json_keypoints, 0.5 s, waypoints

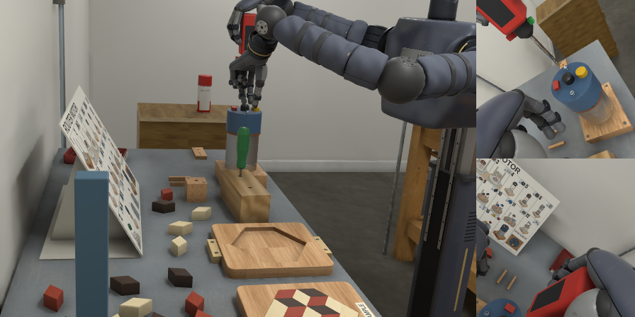R 517 -191 392, 0 0 -100, 98 -20 0, 35, tips 16 21 124, 22 71 125, 4 71 126, -12 71 122, -28 67 109. L 559 -55 257, 0 0 -100, -1 100 0, 29, tips 15 -25 125, 24 -69 126, 6 -69 126, -10 -40 66, -21 -39 60. Base. Camera 1147 1190 509, -40 -87 -28, -92 39 7
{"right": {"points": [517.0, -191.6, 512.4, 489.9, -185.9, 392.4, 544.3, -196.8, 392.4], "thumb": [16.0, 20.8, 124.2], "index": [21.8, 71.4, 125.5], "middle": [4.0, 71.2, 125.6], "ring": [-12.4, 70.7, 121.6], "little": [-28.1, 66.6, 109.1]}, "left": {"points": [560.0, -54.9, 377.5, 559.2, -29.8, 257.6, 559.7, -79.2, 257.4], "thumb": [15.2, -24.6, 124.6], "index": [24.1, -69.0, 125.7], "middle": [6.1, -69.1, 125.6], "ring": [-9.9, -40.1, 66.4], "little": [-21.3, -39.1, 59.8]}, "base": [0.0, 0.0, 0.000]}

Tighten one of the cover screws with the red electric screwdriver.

{"right": {"points": [510.2, -211.3, 493.8, 489.8, -207.6, 373.9, 529.6, -215.5, 373.8], "thumb": [16.9, 60.8, 108.2], "index": [20.6, 46.8, 117.3], "middle": [4.1, 57.7, 120.4], "ring": [-12.4, 65.2, 119.7], "little": [-28.0, 66.5, 109.1]}, "left": {"points": [559.6, -56.2, 377.4, 559.2, -31.5, 257.4, 559.7, -80.8, 257.4], "thumb": [15.1, -24.9, 124.3], "index": [24.1, -69.1, 125.7], "ring": [-10.0, -40.1, 66.4], "little": [-20.6, -38.7, 59.8]}, "base": [0.1, 0.0, 0.000]}
